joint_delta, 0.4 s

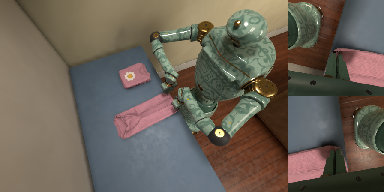R joints 92 29 -104 119 100 -93 27, 387 -87 40, 2 0 -100, -100 -6 -2, 3. L joints 91 24 -104 117 102 -94 38, 376 62 41, 0 0 -100, 100 7 0, 4. Torso joints 271. Base. Camera 734 328 971, -16 -43 -89, -92 38 -2

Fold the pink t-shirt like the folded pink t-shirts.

R514501480581519492579497 L513489485575518500579502
